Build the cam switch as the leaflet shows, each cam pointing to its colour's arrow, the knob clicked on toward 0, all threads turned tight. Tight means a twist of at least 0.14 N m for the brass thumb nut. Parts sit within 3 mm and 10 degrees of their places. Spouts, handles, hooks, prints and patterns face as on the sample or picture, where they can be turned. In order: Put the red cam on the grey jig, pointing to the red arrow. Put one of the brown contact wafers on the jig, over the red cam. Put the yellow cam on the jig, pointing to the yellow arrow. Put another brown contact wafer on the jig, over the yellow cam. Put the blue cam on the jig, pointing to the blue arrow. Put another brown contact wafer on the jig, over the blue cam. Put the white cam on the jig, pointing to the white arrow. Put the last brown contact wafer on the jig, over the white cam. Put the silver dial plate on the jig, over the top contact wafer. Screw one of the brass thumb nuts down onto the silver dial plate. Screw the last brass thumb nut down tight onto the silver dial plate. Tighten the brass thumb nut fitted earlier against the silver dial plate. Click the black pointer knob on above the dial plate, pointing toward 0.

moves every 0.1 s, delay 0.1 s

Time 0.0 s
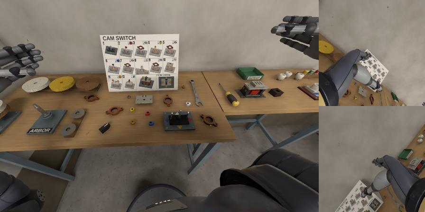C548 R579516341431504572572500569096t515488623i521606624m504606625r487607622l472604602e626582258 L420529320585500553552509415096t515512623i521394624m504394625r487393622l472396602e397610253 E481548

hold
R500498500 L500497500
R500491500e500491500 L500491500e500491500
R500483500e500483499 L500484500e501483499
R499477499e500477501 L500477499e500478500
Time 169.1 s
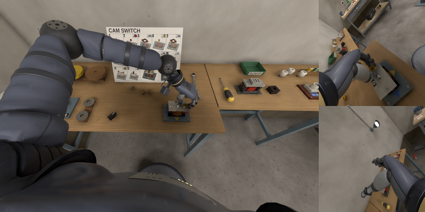C556 R624514283480504598598500520096t515488623i521606624m504606625r487607622l472604602e619580188 L529611331500600500404500527012t515465623i524439624m506437625r490460563l479461557e432538335 E514556

L501499500501507500500l500500498
L500499500501516500500i497512496r500500497l500500498
L500500500500530500500t503472487i497513495m499516493l500500498
L500500500499540500500t502474489i497513496m499514494r500499497l500499498e522524504
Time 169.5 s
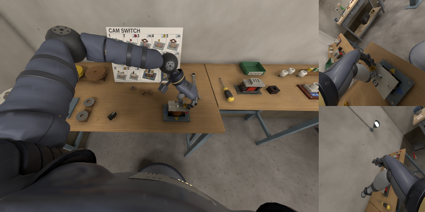C556 R624514283480504598598500520096t515488623i521606624m504606625r487607622l472604602e619580188 L529610331500600501410500543012t517466623i524439625m506438624r490460560l479460554e432541336 E514556

L500499500499535500500t500474489l500499498
L500499499500525500500t498471486i498516494m500515493r500499498l500499498
L499499499501513500500t496468483i498518492m500516492l500499498
L499499500500505500500t496464480i497519491m500518491r500499499
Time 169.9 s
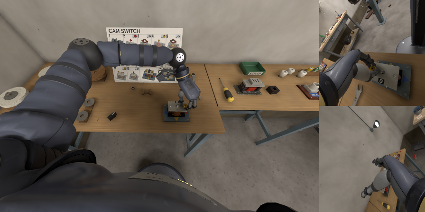C556 R624514283480504598598500520096t515488623i521606624m504606625r487607622l472604602e619580188 L529611331500600500438500578010t522465623i523440625m505440624r490459557l478459552e441549337 E514556

L499499500500501500500t495465481i497518492
Lr499499499
Lt498472486i498514494m498514493
L499500500t497488496i498505498m499506498r500499500
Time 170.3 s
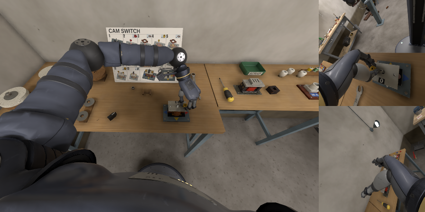C556 R624514283480504598598500520096t515488623i521606624m504606625r487607622l472604602e618580187 L529611331500600500439500579009t522464623i524441624m507439624r490458556l478458551e441550337 E514556

Lt500501500i499499500m501500500r501500501
Lt500502500i499498500m501498500
L499501500t500503500i499497500m501497500r500501500
Lt499503500i499496500m500496500
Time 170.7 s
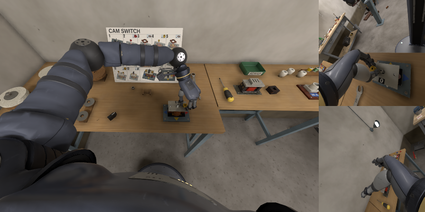C556 R624514283480504598598500520096t515488623i521606624m504606625r487607622l472604602e619580188 L529611331500600500439500579015t523467623i523437625m507437625r491458557l478458551e441550337 E514556

Lt496508501i500493501m500494500r500502503l500501501
Lt495507501i501495501m500495500r500503504l501502505
Lt494505501i501497501m500498501r500501506l500501504
Lt495504500l501502504
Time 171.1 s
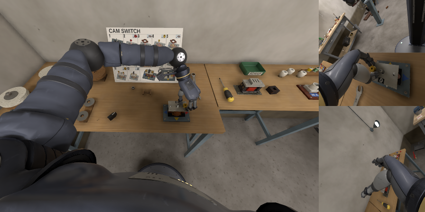C556 R624514283480504598598500520096t515488623i521606624m504606625r487607622l472604602e619580188 L529611331500600500439500579027t519473624i523432625m507431625r491461560l479460554e442550337 E514556

Lt495503500i501499500m500501500r500500503l501502503
Lt496503500r500500502l501501503
Rr500499500 Lr500500502
Ri501500500m501500500r500482501l500495503
Ri502500500r501452490l503467506 Lt499501501r499500501l500500501
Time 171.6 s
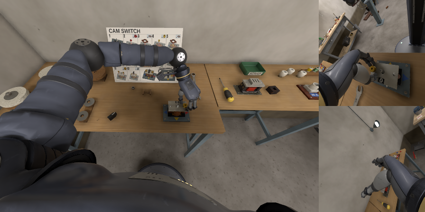C556 R624514283480504598598500520096t515488623i521606624m504606625r487607622l472604602e619580188 L529611331500600500439500579029t514476624i524431625m507431625r491460564l479462558e442550337 E514556

Ri502500500m502500500r502438461l507440489
Rr502458450l507444459 Li500501500
Rr501484463l502473455
Rr501498482l501496474 Lt500501500
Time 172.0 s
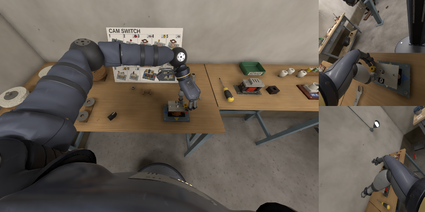C556 R624514283480504598598500520096t515488623i523605624m506606625r489541586l478543590e619580188 L529611331500600500439500579029t514476625i524431625m507431625r490460566l479461559e442549337 E514556

Rl500501493
Rr500500498l501500498
Rr500500498e502503505
Rl501500498e503506510 Lt500501500
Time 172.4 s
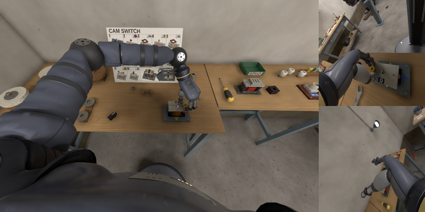C556 R624514283480504598598500520096t515488623i523606624m506606625r490539568l479539563e619580188 L529611331500600500439500579029t514476625i524432625m507431625r490460566l479461559e442549337 E514556

Rl500500498e503507512 Lt501500500
R501501502t500505501i500492501m500495500r500501499l500500498e503507512 L500499500
R503506507499500498500t500512501i500485501m500488500e501506509 L500491500
R506511515497500496500t500512501i501486500m500488500l500500499e501504505 L499481501500499500500
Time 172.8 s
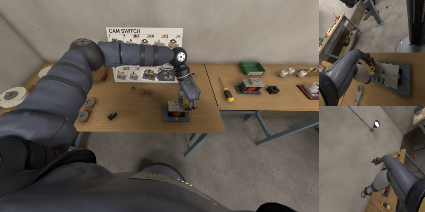C556 R624514283480504598598500520096t515489623i523603625m506605625r490540567l479539561e620583192 L529611331500600500439500579029t515476624i524432625m507431625r490460566l479461559e442549337 E514556

R509518525496501493500t500513500i501489500m500488500e500501500 L493473503502496500500
R511526534496501490500t500512500i500488500m500488500e498500497 L483472505505491499500
R510532542497501488500t500513500i500487500m500488500e499499497 L465475513509484498500
R508536546498502486500t500512500i500488500m500488500e502497501 L449481519511478497500
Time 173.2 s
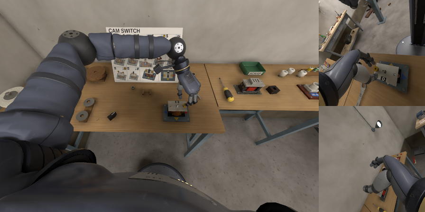C556 R628522294481511598598491520066t515506624i524585625m506589625r490540566l479539560e620584193 L526601332500600504434497575029t515476625i524432625m507431625r490460566l479461559e435543336 E514556

R503538548498502485500t500511500i500495500m500488500 L441486521512476496500
R499539548498501486500t500509500i500495500m500495500 L440491522513476495500e430488468
R495540548498501486500t500502500m500495500 L440495522513476494500e432495461
R491540547498501485500t500503500m500497500 L441496522512476492500e436502455
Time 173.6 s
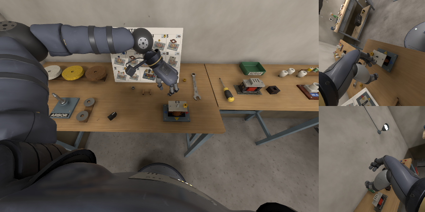C556 R631539314486518597594471519039t515520624i524574625m506575625r490540566l479539560e622582196 L503594342502597522412491547029t515476625i524432625m507431625r490460566l479461559e406535326 E514556

R485538545497501486500t500503499i500498499m500496499r500500499e510503533 L442498522512477491500
R481537543496501487500t500502500i500499500m500499500r500499500 L442499522512478491500
R476536542494500486500t500505499i500497500m500497499r500500499l500500499 L444500521511479490500
R471537541492499486500t500499500i500501500m500500501r500500501l501500500 L447501520511481490500
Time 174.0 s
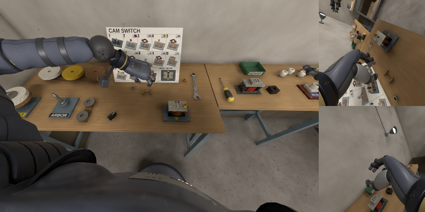C556 R625556334492525597586453519033t515523624i524570625m506571625r490540566l479539560e626583210 L477593352503591541401498512029t515476625i524432625m507431625r490460566l479461559e380539305 E514556

R466536539490498487500i500501500m500501500 L455501517510484491500
R462534537488498488500 L464501514508487492500
R459532535485497488500 L474501510505491494500
R457531534483495488500 L482501507503494497500
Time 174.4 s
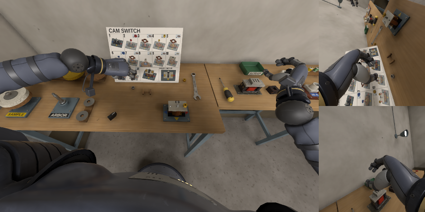C556 R611572351496539592575440529033t515523624i524571625m506571625r490540567l479539560e623593228 L458593361505584554402513488029t515476625i524432625m507431625r490460566l479461559e368546286 E514556

R455530532481494489500r500500499e488504546 L491501504502497499500
R453528530479494490500e486500549
R452527529477493491500e483498551
R450526528476492492500e478496553
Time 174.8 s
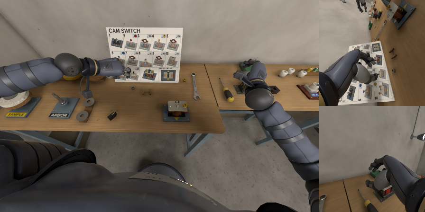C556 R592586365498564577562440551034t515522624i524571625m506572625r490540566l479539560e617596249 L453593362504582557403517483029t515476625i524432625m507431625r490460566l479461559e367547282 E514556

R449525527475491493500e474493554
R449525527474491494500e469489554
R449526527474490495500e464486553
R449526527474489496500
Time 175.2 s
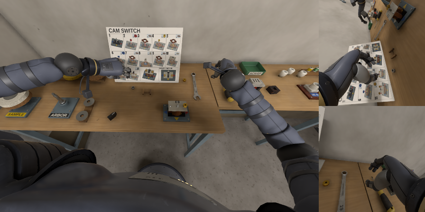C556 R570598376499588548548458577034t515522624i524571625m506572625r490540566l479539560e606593272 L453593362504582557403516483029t515476625i524432625m507431625r490460566l479461559e367547282 E514556

R452525526476490497500
R456524525479491498500
R464523522483492498500e462480530
R473520518488493499500e469481523
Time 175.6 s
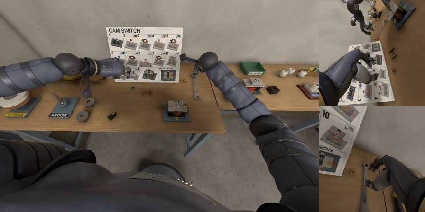C556 R549610386499599513533488594034t515522624i524571625m506572625r490540566l479539560e587586292 L453593362504582557403516483029t515476625i524432625m507431625r490460566l479461559e367547282 E514556

R484515514493496499500
R491511510497498500500
R496506506
hold
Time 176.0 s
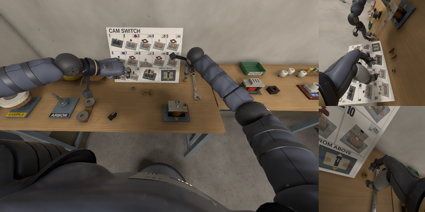C556 R540617392500600500526500597034t515522624i524571625m506572625r490540566l479539560e575580299 L453593362504582557403516483029t515476625i524432625m507431625r490460566l479461559e367547282 E514556

hold
hold
hold
hold
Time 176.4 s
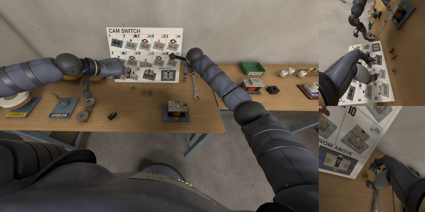C556 R540618393500600500526500597034t515522624i524571625m506572625r490540566l479539560e575580300 L453593362504582557403516483029t515476625i524432625m507431625r490460566l479461559e367547282 E514556

R500503500
R500507500
R500512500
R500515500
R501516500
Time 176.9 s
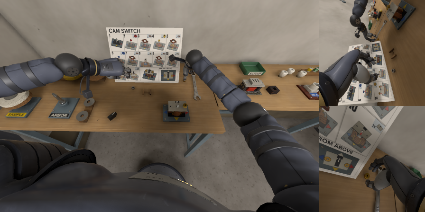C556 R540621393500600500526500597034t515522624i524571625m506572625r490540566l479539560e574581299 L453593362504582557403516483029t515476625i524432625m507431625r490460566l479461559e367547282 E514556

R501515500t500503500i500497500m500496500
R500511500t500511500i500489500m500489500
R500506500i500489500m500489500
R500503500t500509500i500495500m500495500
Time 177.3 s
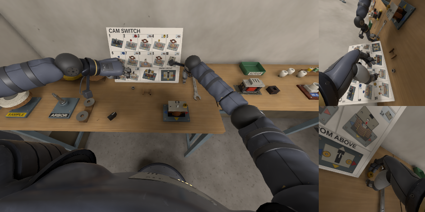C556 R540627393500600500526500597026t515526624i524567625m506567625r490540566l479539560e573584298 L453593362504582557403516483029t515476625i524432625m507431625r490460566l479461559e367547282 E514556

Rt500500501i500496500m500498500
Rt501507498i499496499m500496499r500500499l500500499
Rt502516494i498491497m500491496r500500497l500500497
Rt503524490i498488495m500488494
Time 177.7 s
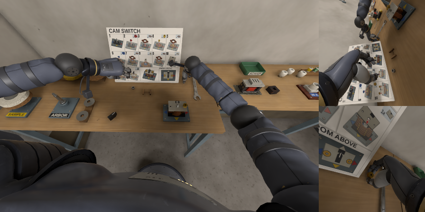C556 R540627393500600500526500597016t515531625i524561626m506562626r490540566l479539559e573584298 L453593363504582557403516483029t515476625i524432625m507431625r490460566l479461559e367547282 E514556

Ri498489496m499490495r500500497l501500497
Rt502524491i498487496m499488495r500500497
Rr500500497l501501498
Rr500500497l500500498
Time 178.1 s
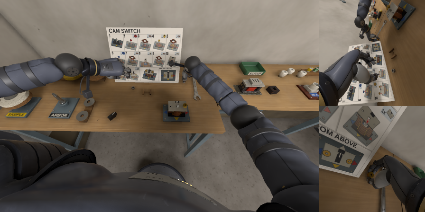C556 R540627393500600500526500597012t515532624i524560625m506561625r490540562l479539556e573584298 L453593362504582557403516483029t515476625i524432625m507431625r490460566l479461559e367547282 E514556

hold
R500500499r500501497l500500498
R500493499
R500485500499499500500
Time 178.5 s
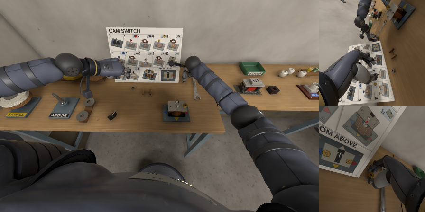C556 R540627393500600501526499597012t515532624i525559626m506560625r491540559l479539553e573584298 L453593362504582557403516483029t515476625i524432625m507431625r490460566l479461559e367547282 E514556

R501478499500493500500t503524491i497488495r499501499l500501499
R502476497500486500500
R505474493500478500500
R507472490500471500500r500501499l500501499
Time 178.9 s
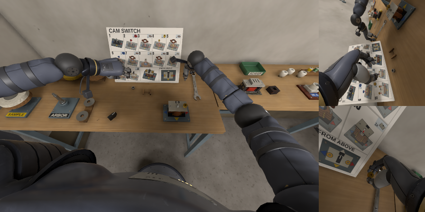C556 R540619392500600500516500599012t515532624i524559625m506560625r490541557l479540552e577582298 L453593362504582557403516483029t515476625i524432625m507431625r490460566l479461559e367547282 E514556

R509472485500467500500
R510473481500466501500e530490491
R511476478500465501500e528490491
R511478476500465500500
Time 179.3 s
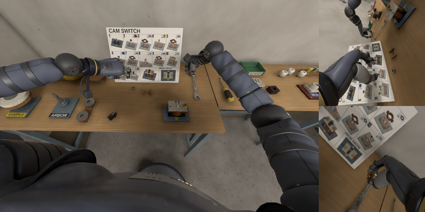C556 R544608386500600500470500595012t515532624i524559625m506560625r490542556l478541551e589578295 L453593362504582557403516483029t515476625i524432625m507431625r490460566l479461559e367547282 E514556

R509480474499466500500
R508482472499466500500
R506484470499465501500
R505485469499465501500
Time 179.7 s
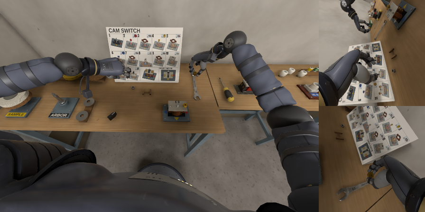C556 R548599375501600500427500568012t515532624i524559625m506560625r490542556l478541551e597575292 L453593362504582557403516483029t515476625i524432625m507431625r490460566l479461559e367547282 E514556

R502487469499466500500
R499488468499466500500
R495491467499466500500
R492493468499466500500
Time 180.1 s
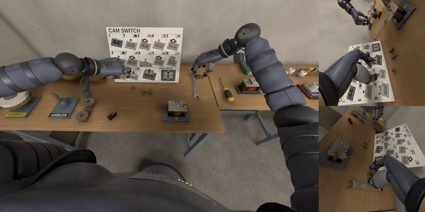C556 R549593362500600501403500523012t515532624i524559625m506560625r490542556l478541551e599573291 L453593362504582557403516483029t515476625i524432625m507431625r490460566l479461559e367547282 E514556

R487495469499465500500
R483496470499465500500e493490508
R479498472499466500500e495482509
R477500475499466499500e493477511
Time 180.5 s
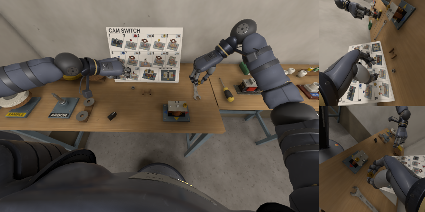C556 R543590348500600501404500472012t515532624i524559625m506560625r490542556l478541551e597571293 L453593362504582557403516483029t515476625i524432625m507431625r490460566l479461559e367547282 E514556

R474503477499466499500e487478514
R473505480499466500500e483477515
R471506483499466500500e478474516
R470507486500466500500e472474517
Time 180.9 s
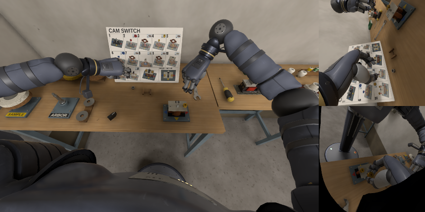C556 R533592338500600500430500428012t515532624i524559625m506560625r490542556l478541551e593561298 L453593362504582557403516483029t515476625i524432625m507431625r490460566l479461559e367547282 E514556

R470510488500466500500e469475515
R470512489500466500500e465475514
R472515492500467500500e460477513 Le500501500
R475518495500469500500e460486510
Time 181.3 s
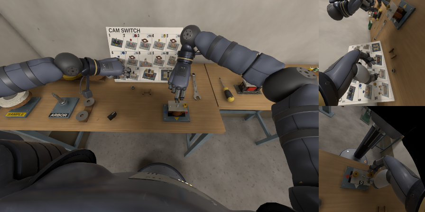C556 R520595333500600500475500403012t515532624i524559625m506560625r490542556l478541551e579550305 L453593362504582557403516483029t515476625i524432625m507431625r490460566l479461559e367547282 E514556

R483519497499475501500e469499507
R492519498500482501500e480510504
R498518499500490500500e491514501
R500515499
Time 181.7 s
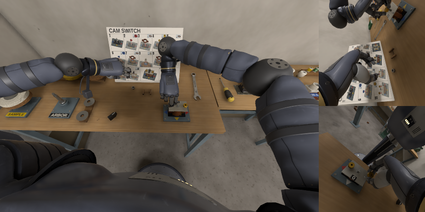C556 R512604331500600500512500401012t515532624i524559625m506560625r490542556l478541551e566549308 L453593362504582557403516483029t515476625i524432625m507431625r490460566l479461559e367547282 E514556

R500509500
hold
hold
hold
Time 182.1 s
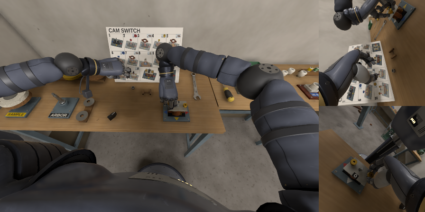C556 R512608331500600500516500401012t515532624i524559625m506560625r490542556l478541551e564551308 L453593362504582557403516483029t515476625i524432625m507431625r490460566l479461559e367547282 E514556

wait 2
R501501500
R501503500
R501504500
R501504500
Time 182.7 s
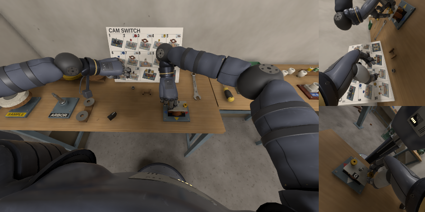C556 R512609331500600500515500401012t515532624i524559625m506560625r490542556l478541551e565552309 L453593362504582557403516483029t515476625i524432625m507431625r490460566l479461559e367547282 E514556

hold
hold
R500500500500508500500t502525490i497487495r500501499
R500500500500518500500t502526490i497486495
